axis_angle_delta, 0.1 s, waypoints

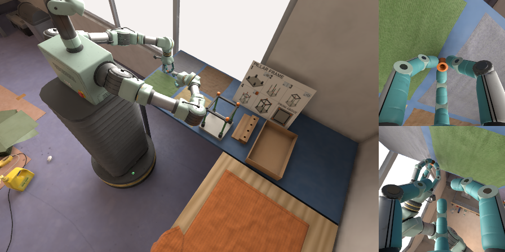R 475 -216 931, 32 72 -61, -91 41 0, 34, tips 0 -25 146, 22 12 146, -22 12 146. L 574 -51 831, 0 0 -100, 50 87 0, 14, tips 0 16 146, 13 -7 145, -12 -8 146. Base. Camera -296 -799 1875, 46 26 -85, 59 -81 7

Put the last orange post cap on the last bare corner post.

right position: -0.3 1.0 0.5; rotation: 0.89 -0.30 0.34 4.4; gripper: 3.2; thumb: 0.0 0.0 0.0; index: 0.0 -0.1 0.0; middle: 0.2 -0.1 0.0
left position: -0.3 0.0 1.2; rotation: -1.00 0.02 -0.09 2.8; gripper: 0.0; thumb: 0.0 -0.3 -0.1; index: -0.3 0.1 -0.1; middle: 0.4 0.3 -0.2
base: 0.0 0.0 0.0
